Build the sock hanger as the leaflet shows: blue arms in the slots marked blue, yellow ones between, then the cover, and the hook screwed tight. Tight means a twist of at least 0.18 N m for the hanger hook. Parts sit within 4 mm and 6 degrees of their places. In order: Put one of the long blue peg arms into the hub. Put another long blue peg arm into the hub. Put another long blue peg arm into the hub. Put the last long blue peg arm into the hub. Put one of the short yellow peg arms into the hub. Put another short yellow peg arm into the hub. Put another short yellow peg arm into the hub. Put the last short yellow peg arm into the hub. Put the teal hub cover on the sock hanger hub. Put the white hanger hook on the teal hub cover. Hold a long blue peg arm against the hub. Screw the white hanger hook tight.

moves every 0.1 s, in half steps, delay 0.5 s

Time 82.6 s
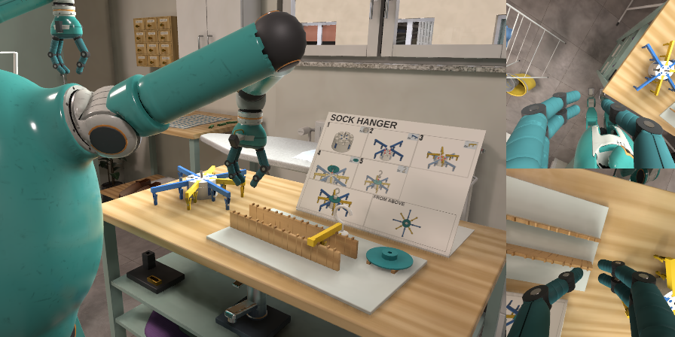C516 R497577492495600503411494546021t500481645i512518647m488518647e507491421 L363511562501600500599499485030t500524646i512477647m488477647e308486523

R581502415498518499500e492500480
R559518436498512499500
R536534462498506499500
R516538484498504499500
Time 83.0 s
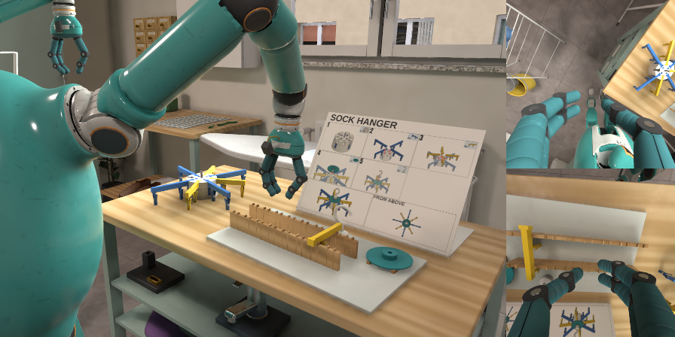C516 R518576471495600504419493559021t500481645i512518647m488518647e495479410 L363511562501600501599500485030t500524646i512477647m488477647e308486523

R505530493
R498516499
hold
hold
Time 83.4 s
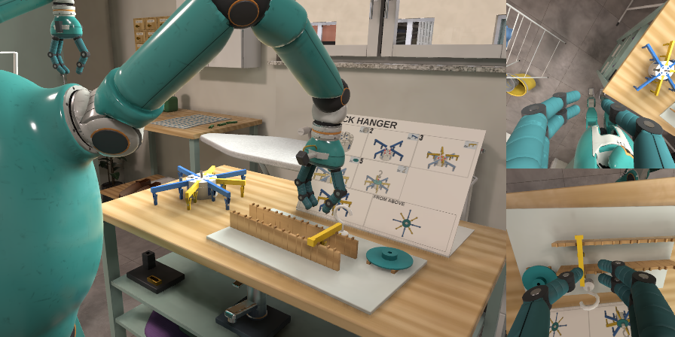C516 R534578453495600505427492568021t500481645i512518647m488518647e493479405 L363511562501600500599500485030t500524646i512477647m488477647e308486523

hold
R502506501
R499512502
R499518502502500501500
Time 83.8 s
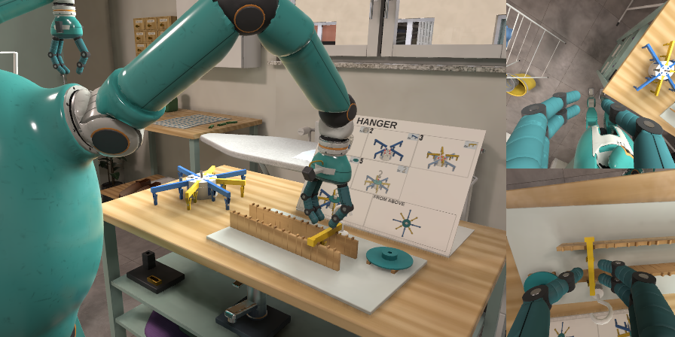C516 R537584451495600505428493569021t500481645i512518647m488518647e496481407 L363511562500600500599500485030t500524646i512477647m488477647e308486523

R499522502
R499522502
R499520502
R500516500
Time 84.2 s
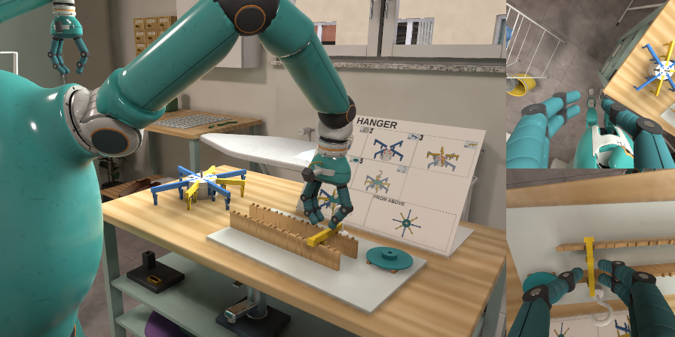C516 R537585451495600505428493569021t500481645i512518647m488518647e496481407 L363511562500600500599500485030t500524646i512477647m488477647e308486523

R501512498
hold
hold
Rt500504500i500496500m500495500
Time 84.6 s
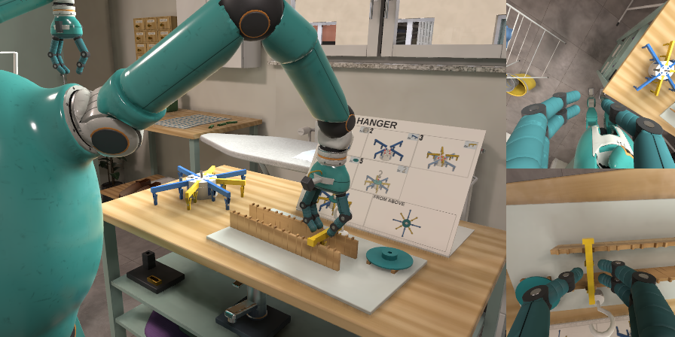C516 R536589451495600505428493569021t500481645i512518647m488518647e498483408 L363511562500600500599500485030t500524646i512477647m488477647e308486523

Rt500505500i500495500m500494500
Rt500505500i500495500m500494500
Rt500505500i500495500m500494500
Rt500505500i500495500m500494500
Rt500505500i500495500m500494499
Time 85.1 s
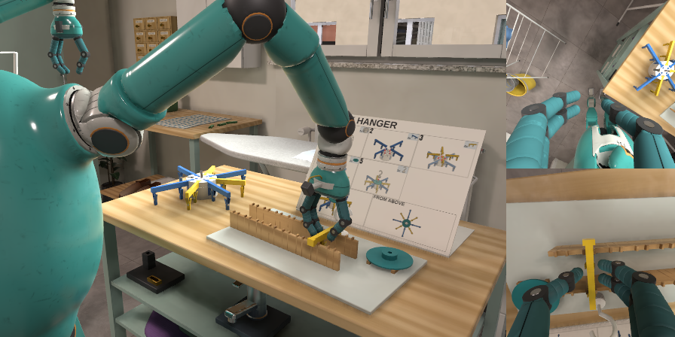C516 R536592451495600505428493569021t500481645i512518647m488518647e499484409 L363511562500600500599500485030t500524646i512477647m488477647e308486523

Rt500501500i500499500m500497499
Rt500510495i500493497m500491496
Rt500519490i500486493m500484492
Rt500525485i500481490m500479489
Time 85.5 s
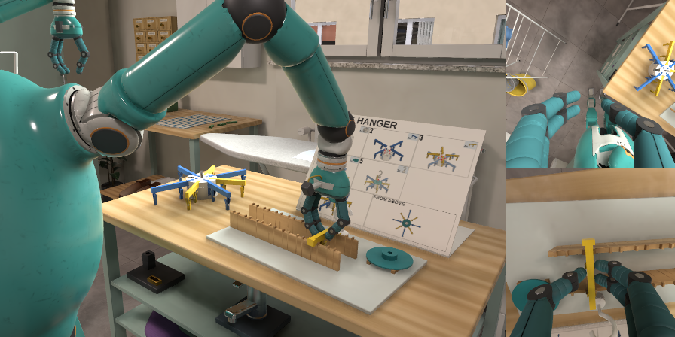C516 R536591451495600505428493569009t500486645i512513647m488512647e499484409 L363511562500600500599500485030t500524646i512477647m488477647e308486523

Ri500482491
Rt500524487i500482491
Rm500479490
Rt500523487
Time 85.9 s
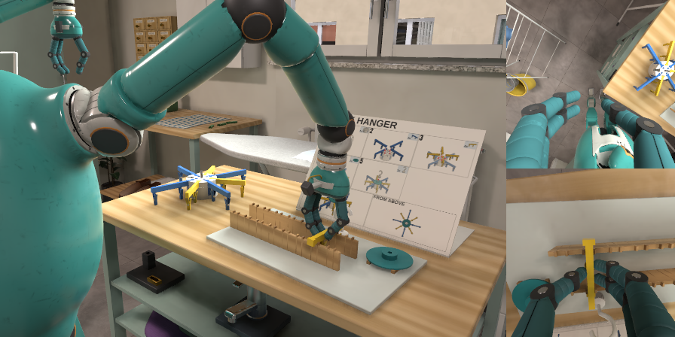C516 R536591451495600505428493569006t500487646i512511647m488510647e499484409 L363511562500600500599500485030t500524646i512477647m488477647e308486523

hold
R500498500
R500490500
R500474500
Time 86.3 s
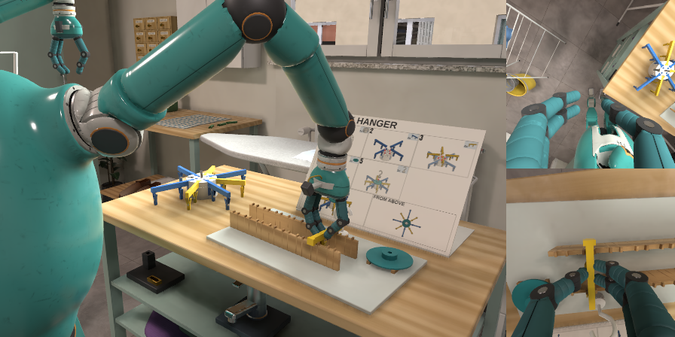C516 R536591451495600505428493569004t500489645i512510646m488510647e499484409 L363511562500600500599500485030t500524646i512477647m488477647e308486523

R500448500
R500426503500498500500e472478478
R497418505500496500500e468478475
R489422512500494500500e472480480
R471444534498482499500
R450468558498466499500
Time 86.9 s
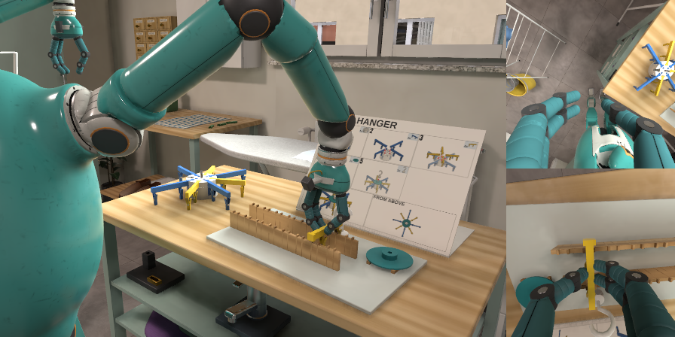C516 R536588451495600505428493569004t500489645i512510646m488510647e498483409 L363511562500600500599500485030t500524646i512477647m488477647e308486523

R430488578498454499500
R417498593500448497500
R411502599501444498500
R411502599501444498500e545536537
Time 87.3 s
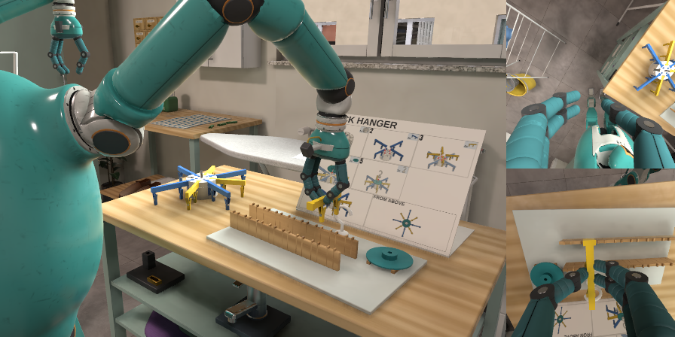C516 R534571453495600505425493566004t500489645i512510646m488510647e491477404 L363511562500600500599500485030t500524646i512477647m488477647e308486524

R412500597500444500500e555554546
R412500597500444500500e562570561
R413502596500446500500e567592579
R416498595500446500500
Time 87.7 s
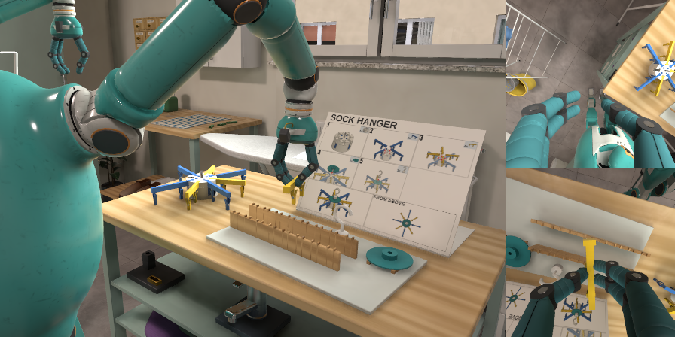C516 R519568471496600502407495536003t500489645i512510646m488510647e493477407 L363511562500600500599500485030t500524646i512477647m488477647e308486524

R417500593500446500500
R417502593500448500500
R415502597500446500500e498604643
R412502597500444500500
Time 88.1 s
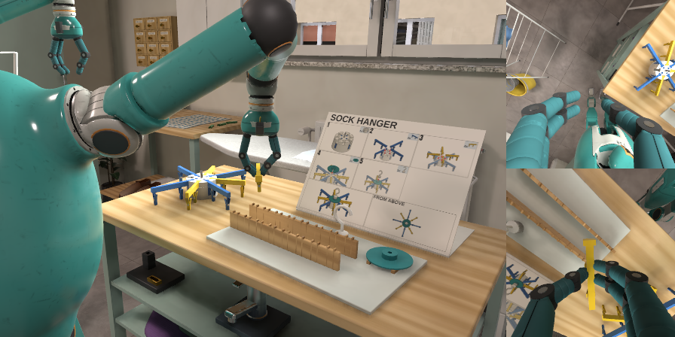C516 R499568492496600500400496494003t500489645i512510646m488510647e504488418 L363512562500600500599500485030t500524646i512477647m488477647e308486524

R409500598499444502500e457544638
R409504598499444502500e445516630
R411502599500444500500e435496618
R411500596499444502500e427482608
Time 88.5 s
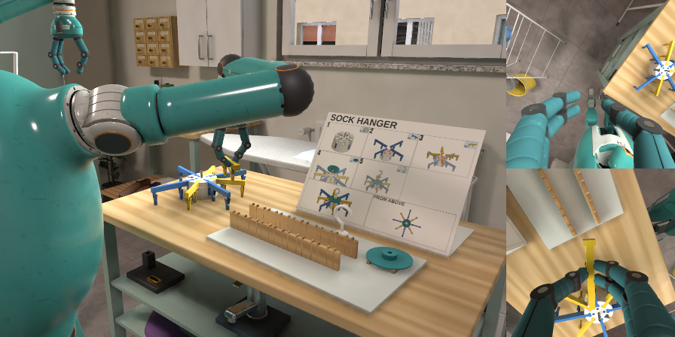C516 R481568513497600498411496455003t500489645i512510646m488510647e515516443 L363511562500600500599500485030t500524646i512477647m488477647e308486524

R415502594500446503500e419484597
R420512590500448503500
R437526573500458503500
R458552546502472501500
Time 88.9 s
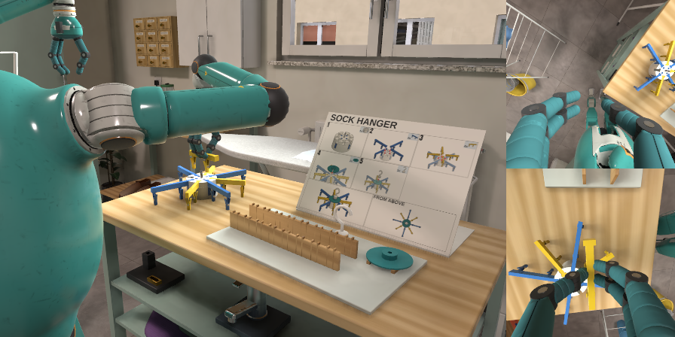C516 R462568534498600495438495422003t500489645i512510646m488510647e506527473 L363512563500600500599500485030t500524646i512477647m488477647e308486524

R479572522502486501500
R494580508
R500566500
R501540498
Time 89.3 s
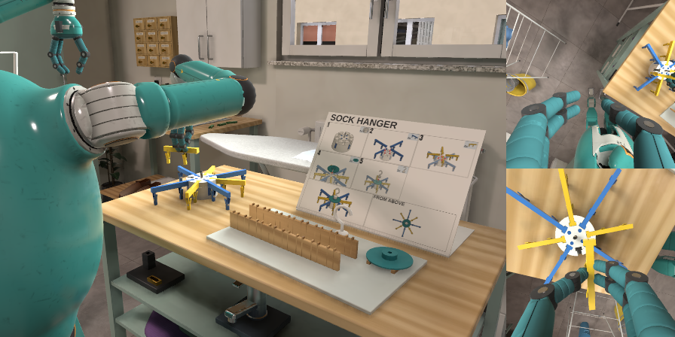C516 R444569554499600493474493404003t500489645i512510646m488510647e488525495 L363511562500600500599500485030t500524646i512477647m488477647e308486523

R500518500
hold
hold
hold
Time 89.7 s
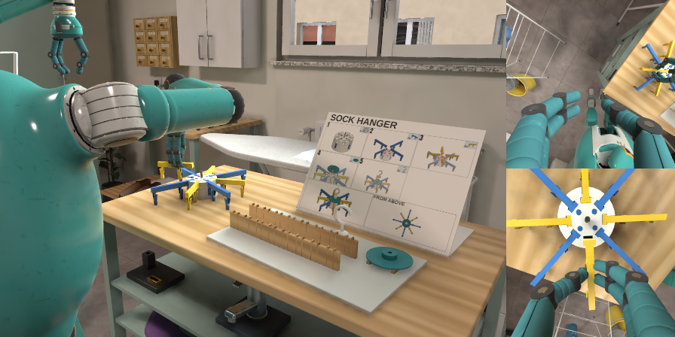C516 R440584559499600493483492402003t500489645i512510646m488510647e481531501 L363511562500600500599500485030t500524646i512477647m488477647e308486524

R503504500499498502500
R504506498495496504500
R503512500
R500516500
R500518500
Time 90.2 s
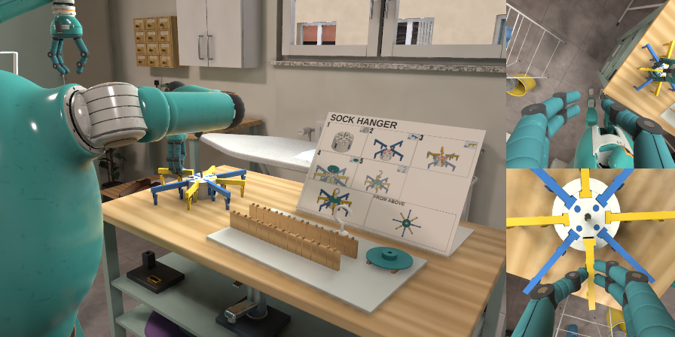C516 R440588559499600493483493402003t500489645i512510646m488510647e481534500 L363511562500600500599500485030t500524646i512477647m488477647e308486523

R500518500
R500518500
R500512500
R500506500
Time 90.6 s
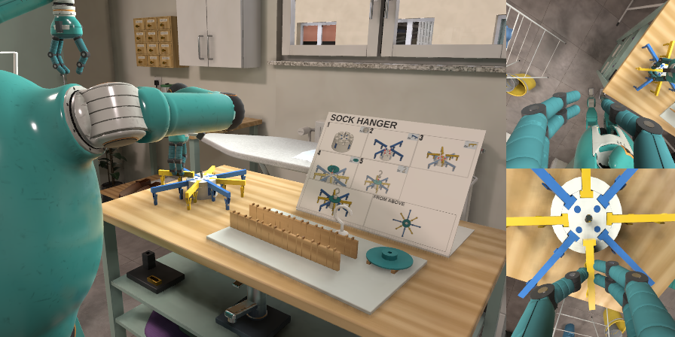C516 R440590558497600491484490402003t500489645i512510646m488510647e481535500 L363511562500600500599500485030t500524646i512477647m488477647e308486524

hold
hold
R500500500t500517492i500486494m500483493
R500498500t500506498i500495498m500494498
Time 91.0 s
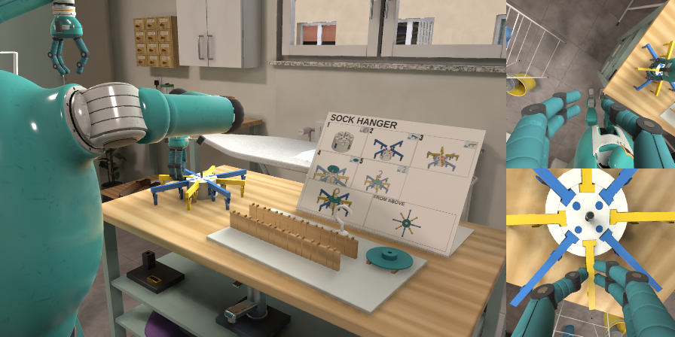C516 R440594558497600491484490402004t500489645i512510646m488510647e481537500 L363511562500600500599500485030t500524646i512477647m488477647e308486524

Rt500499500i500501500m500501500
R500498500t500498500i500502500m500502500
R500488500t500497500i500503500m500503500
R501474498t500497500i500504500m500504500
R505448496t500494500i500506500m500507499
R514428490500502500500t500497500i500503500m500504499
R538428470500506500500t500496500i500503500m500504499
R561444448501508498500t500497500i500503500m500503500
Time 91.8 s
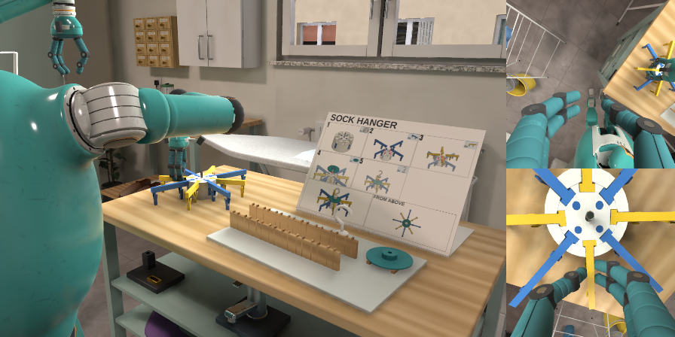C516 R440594558497600491484491402008t500487645i512512646m488512647e481537500 L363511562500600500599500485030t500524646i512477647m488477647e308486524

R584468429501510498500
R596488418500512500500t500498500i500503500m500502500
R602498413498514499500
R604498414500514497500t500498500i500502500m500502500
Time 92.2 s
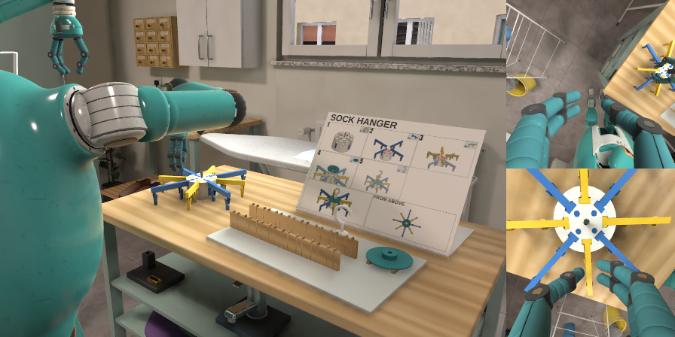C516 R441583557497600491484491402018t500482645i512517646m488517647e483532499 L363511562500600500599500485030t500524646i512477647m488477647e308486523

R603500416501512498500
R601500415500512500500t500498500i500502500m500502500
R601500415500512500500i500501500
R601500415500514497500t500498500i500502500m500502500
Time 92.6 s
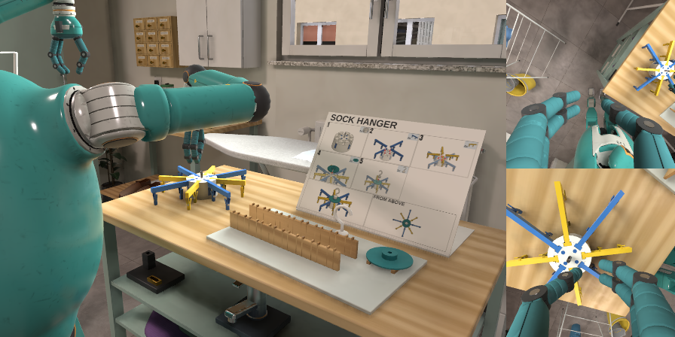C516 R458575543497600493476492403024t500479645i512520646m488520646e499527484 L363511562501600500599500485030t500524646i512477647m488477647e308486524

R601498415500514497500i500501500
R601498415501512498500t500498500i500502500m500502500
R602500413501512498500
R601500415501512498500t500498500i500502500m500502500
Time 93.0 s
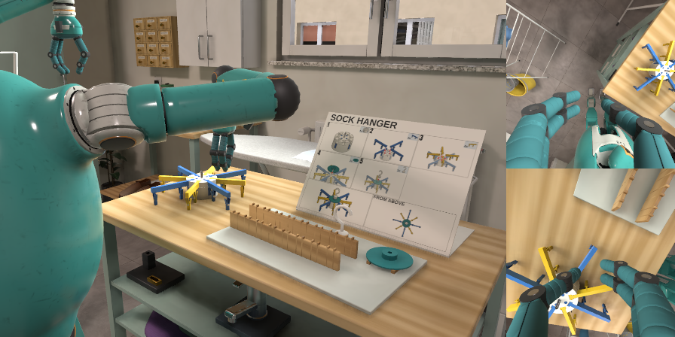C516 R481575524497600494467493406027t500477645i512522646m488522647e512521459 L363511562501600500599500485030t500524646i512477647m488477647e308486524

R603500416501514498500t500499500
R604500414500514497500t500498500i500502500m500502500
R604500414500512497500t500499500i500501500e477466460
R603500416501512498500t500498500i500502500m500502500e484480467
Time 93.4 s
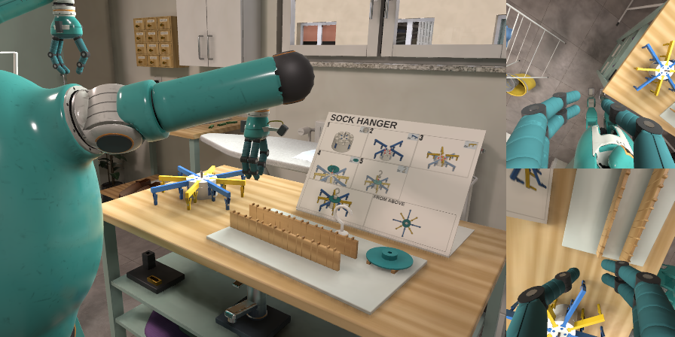C516 R503575506498600495457495410031t500475646i512524647m488524647e514508435 L363511562501600500599500485030t500524646i512477647m488477647e308486524

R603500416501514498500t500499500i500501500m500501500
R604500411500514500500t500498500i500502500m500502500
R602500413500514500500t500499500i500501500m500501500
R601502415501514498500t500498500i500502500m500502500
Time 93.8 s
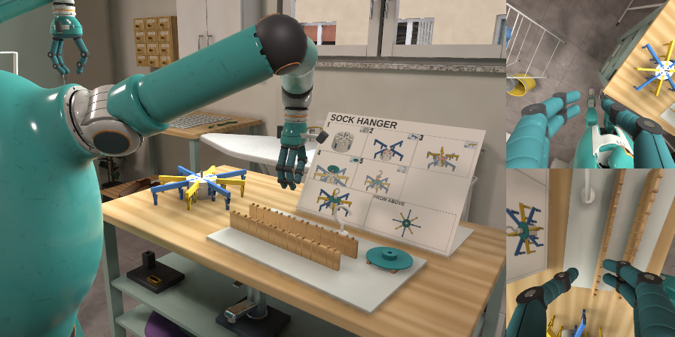C516 R526575487498600496448496415035t500473646i512525647m488525647e508494420 L363511562501600500599500485030t500524646i512477647m488477647e308486524

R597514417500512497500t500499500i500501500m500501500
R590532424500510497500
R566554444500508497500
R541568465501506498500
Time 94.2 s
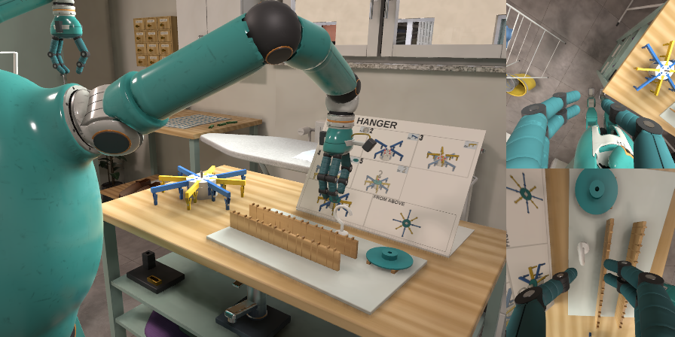C516 R548575468498600497440497420038t500472646i512527647m488527647e505491415 L363511562501600500599500485030t500524646i512477647m488477647e308486523

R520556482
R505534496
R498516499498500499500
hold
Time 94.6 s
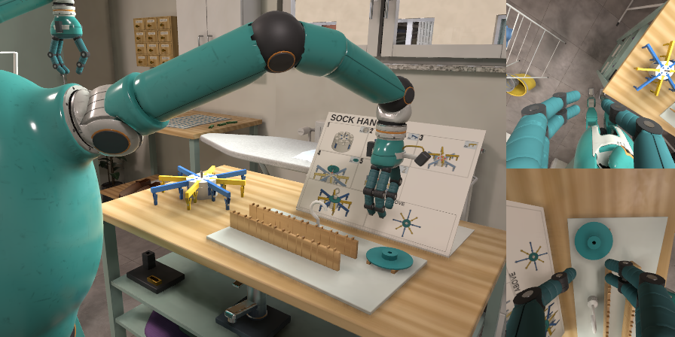C516 R569578450498600499433498426041t500470646i512528647m488529647e508496418 L363511562501600500599500485030t500524646i512477647m488477647e308486523

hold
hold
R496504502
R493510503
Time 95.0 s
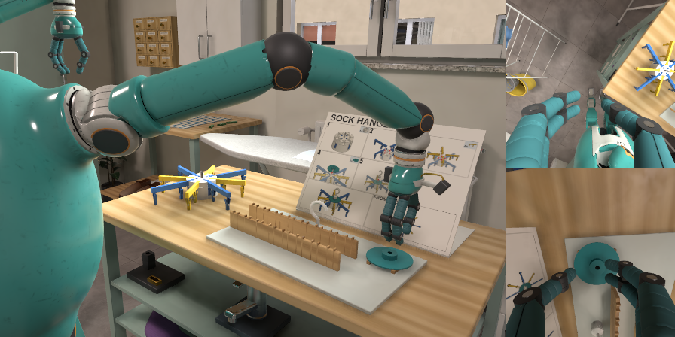C516 R575590446498600499431498428041t500470646i512528647m488529647e511503422 L363511562500600500599500485030t500524646i512477647m488477647e308486523

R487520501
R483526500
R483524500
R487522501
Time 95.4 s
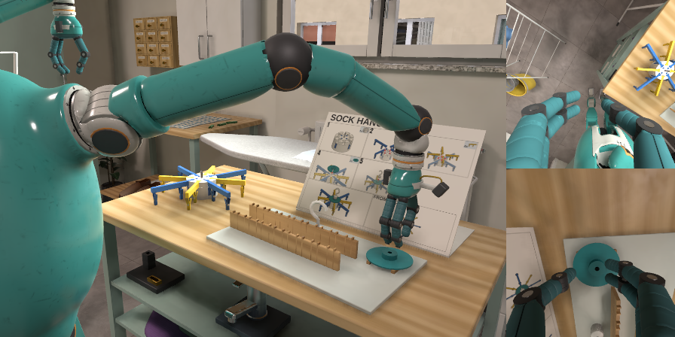C516 R575591446499600499431498428041t500470646i512528647m488529647e512503422 L363511562500600500599500485030t500524646i512477647m488477647e308486523

R494520501
R497520500
R500516500
R500510500
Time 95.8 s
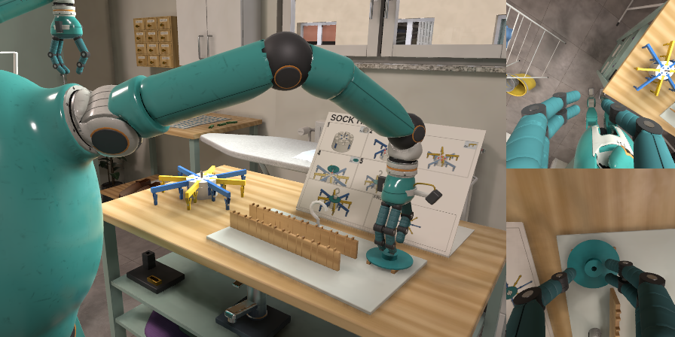C516 R572595446499600498431498428041t500470646i512528647m488529647e511502421 L363511562500600500599500485030t500524646i512477647m488477647e308486523

hold
hold
Rt500504500i500496500m500496500
Rt500505500i500495500m500495500
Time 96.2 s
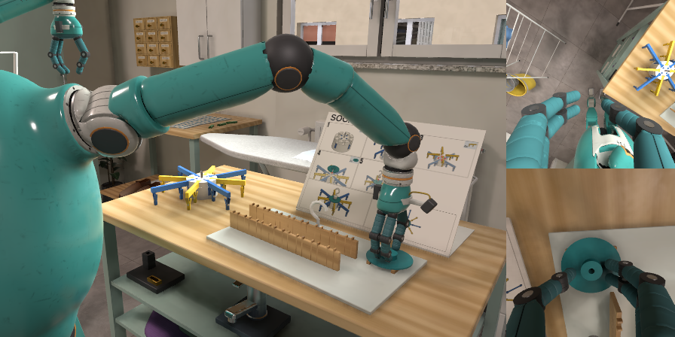C516 R571599446499600498431498428041t500470646i512528647m488529647e512503422 L363511562500600500599500485030t500524646i512477647m488477647e308486523

Ri500495500m500495500
Rt500505500i500495500m500495500
Rt500505500i500495500m500495500
Ri500499500m500495500
Rt500505500m500499500
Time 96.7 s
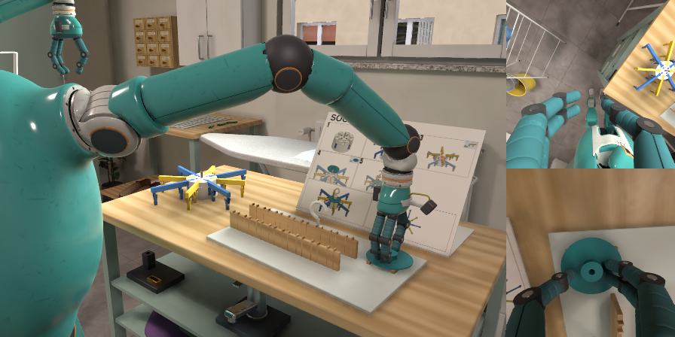C516 R571600446499600499431499428040t500471645i512528647m488528647e512503422 L362511562500600500599500485030t500524646i512477647m488477647e308486523

Rt500505500i500501500
R500506500t500503499i500495499m500496499
Rt500507497i500490497m500491497
Rt500512495i500486496m500486496
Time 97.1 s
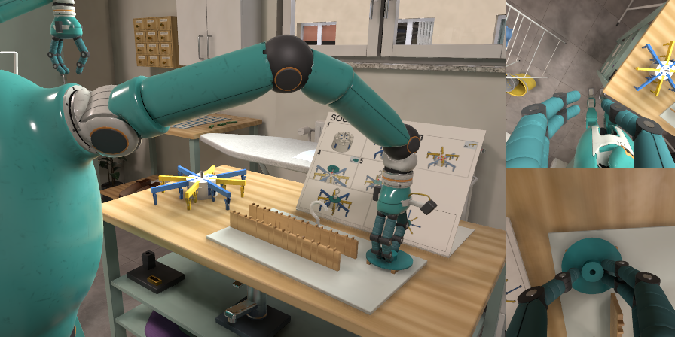C516 R571600446499600499431499428029t500476645i512523647m488522647e512503422 L362511562500600500599500485030t500524646i512477647m488477647e308486523

Rt500514495
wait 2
R500494500
R500478500i500488496
R502450501t500511496i500490497m500491497
R502426501t500509497i500492498m500493498
R499414502
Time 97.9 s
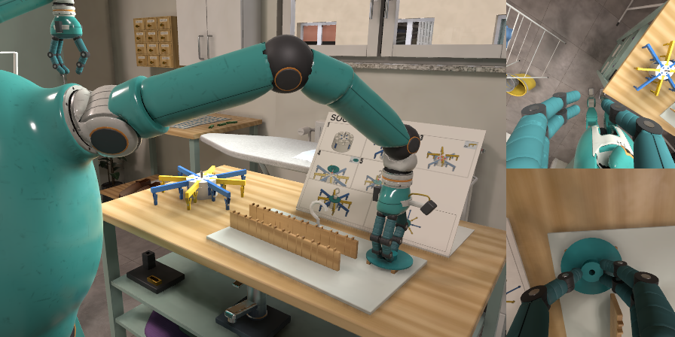C516 R571600446499600499431498428023t500480645i512521646m488519646e512504422 L362511562501600500599500485030t500524646i512477647m488477647e308486523

R495414507
R481436523500504500500e483476479
R463460542500510500500
R441482566502516501500
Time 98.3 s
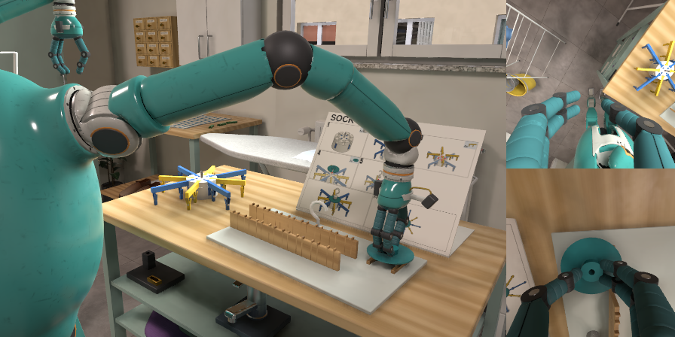C516 R571595446499600499431498428023t500480645i512521646m488519646e511501421 L363511562500600500599500485030t500524646i512477647m488477647e308486523

R426494585502522501500
R416500595500524500500
R414500598500524500500
R414502598502524501500
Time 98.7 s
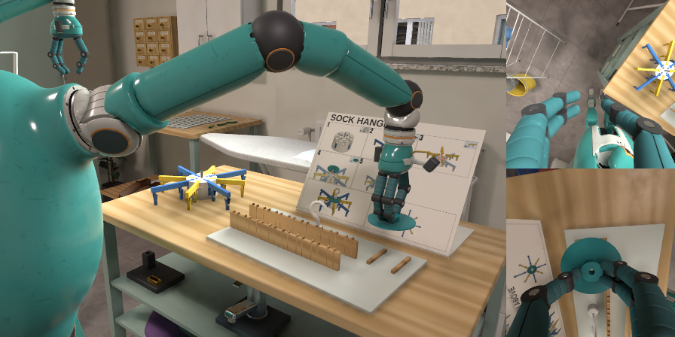C516 R569578448499600499430498429023t500479645i512521647m488519646e507494416 L363511562500600500599500485030t500524646i512477647m488477647e308486523

R414502598502524501500
R414500598502524501500
R413500596500524503500
R413500596500526503500
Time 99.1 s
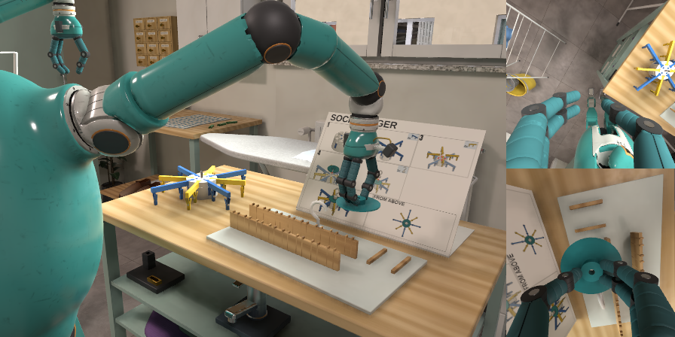C516 R554575465499600499420499440023t500479645i512521647m488519646e505491416 L363511562500600500599500485030t500524646i512477647m488477647e308486523

R414500598502526501500
R414500598502524501500
R415502597502524501500e515564584 Le500498500
R415502597500526500500
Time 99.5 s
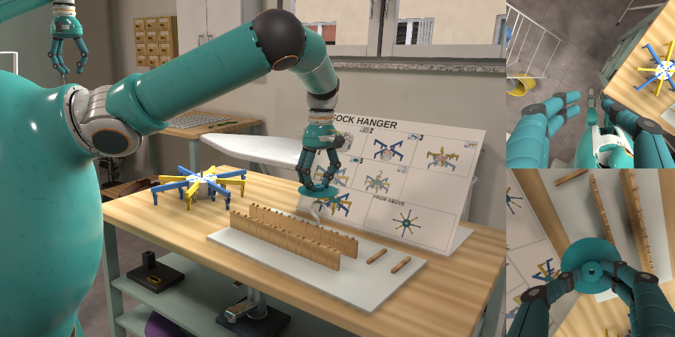C516 R535575486499600499411499455023t500479645i512521647m488519646e508495421 L363511562500600500599500485030t500524646i512477647m488477647e308486523

R415500597500524500500
R415500597500524503500
R415500597500524503500
R415502597500524500500
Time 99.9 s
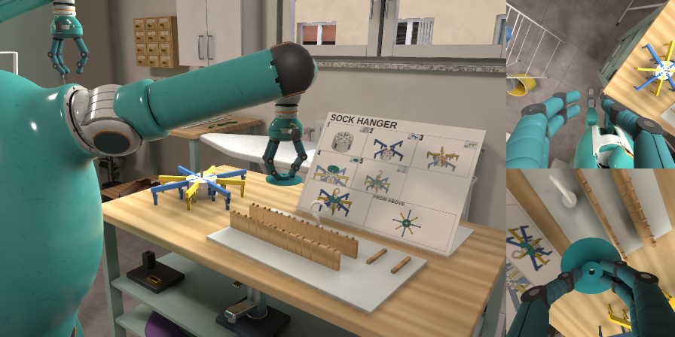C516 R516575508499600499404499472023t500479645i512521647m488519646e514508434 L363511562500600500599500485030t500524646i512477647m488477647e308486523

R415502597500524500500
R415502597502524501500
R415502597502524501500
R420510590500522500500t500511496i500490497m500492497
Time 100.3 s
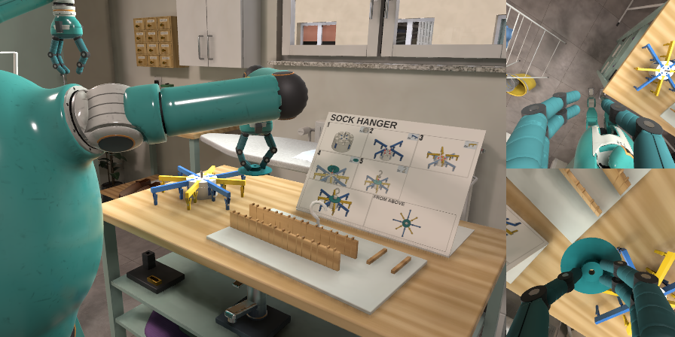C516 R498575529498600500401498490023t500479645i512521647m488519646e513521456 L363511562500600500599500485030t500524646i512477647m488477647e308486523

R427518580500520500500t500512496i500489497m500491497
R450524558503514500500t500514495i500488496m500489496
R471526534503508500500
R488518514
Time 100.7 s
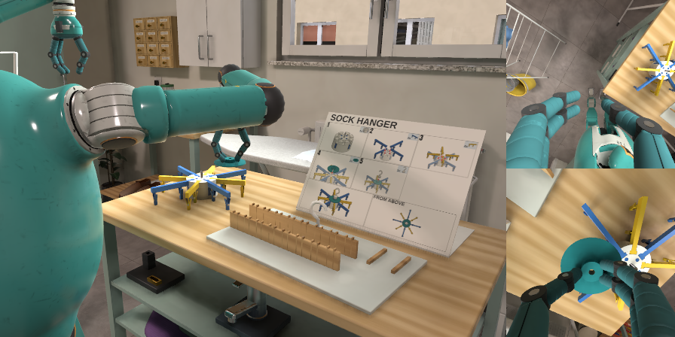C516 R479575550498600500400498508023t500479645i512521647m488519646e502528480 L363511562500600500599500485030t500524646i512477647m488477647e308486523

R498506503t500509497i500492498m500494498
hold
hold
R499500492m500493498
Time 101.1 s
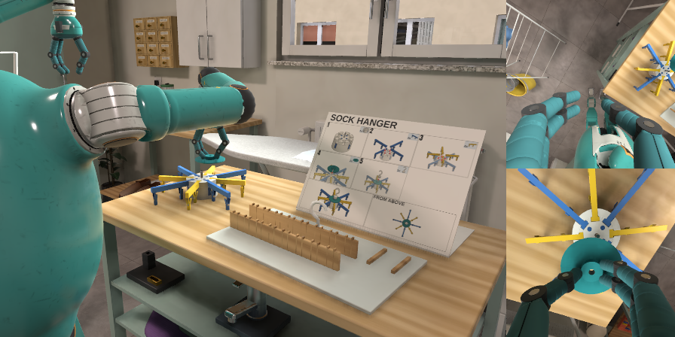C516 R463578567498600500403498522023t500480645i512521647m488519646e487530496 L362511563500600500599500485030t500524646i512477647m488477647e308486523

R494500481
R490502461
R488504448498500499500
R488504448
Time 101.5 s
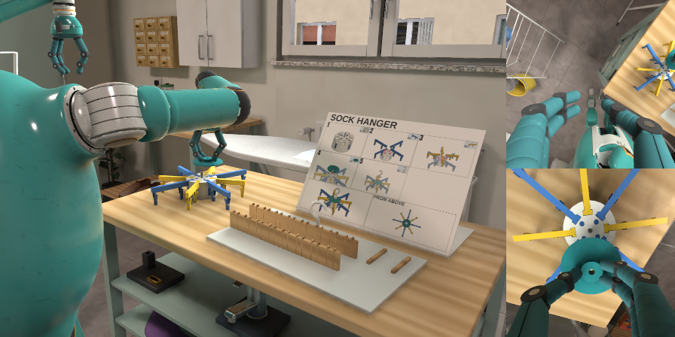C516 R462581569498600500403498524023t500479645i512521647m488519646e485531498 L363511562500600500599500485030t500524646i512477647m488477647e308486523

R487502456
R491502474
R497504490
R498510499
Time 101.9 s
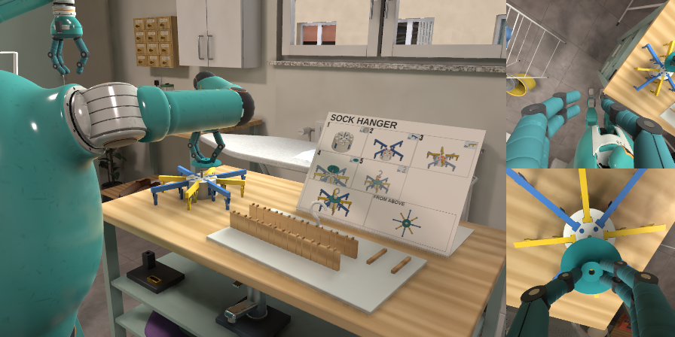C516 R461581565498600501403498524023t500479645i512521647m488519646e489532495 L363511562500600500599500485030t500524646i512477647m488477647e308486523

R500516500
R500520500
R500522500
R500524500
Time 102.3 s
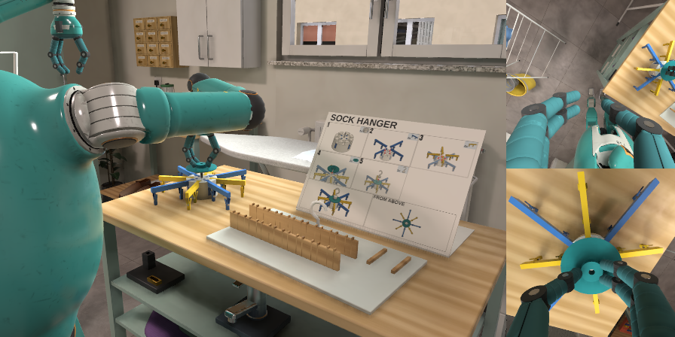C516 R458582555499600500403499524023t500479645i512521647m488519646e494533490 L363511562501600500599500485030t500524646i512477647m488477647e308486523

R500522500
R500516500
R500510500
R500506500
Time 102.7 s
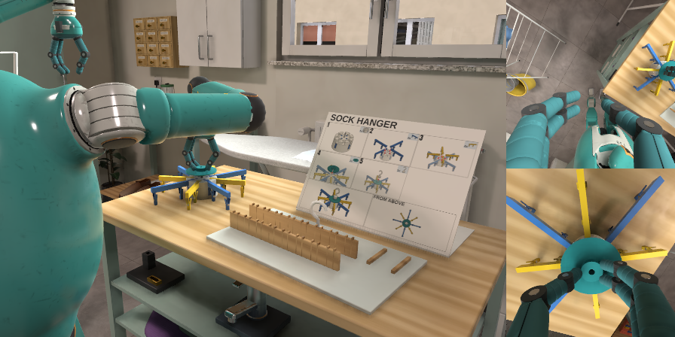C516 R458585555499600500403499524023t500479645i512521647m488519646e494534489 L363511562500600500599500485030t500524646i512477647m488477647e308486523

Rt500510497i500490497
Rt500512496i500489496m500491497
Rt500513495i500488496m500490497
Rt500510496i500491497m500492497
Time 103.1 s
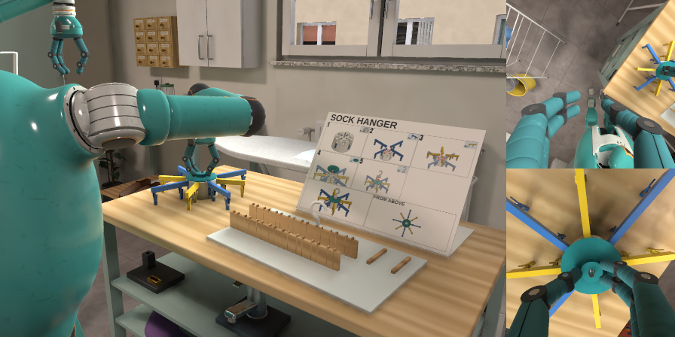C516 R458589555499600500403499524023t500479645i512521647m488519646e494536489 L363511562500600500599500485030t500524646i512477647m488477647e308486523

R500502500t500503499i500497499m500497499
R500500500t500499500i500501500m500501500
Rt500498500i500502500m500503500
R501498498t500497500i500504500m500504500
R501490498t500496500i500504500m500504500
R500478500t500491500i500507500m500508500
R501456498m500507500
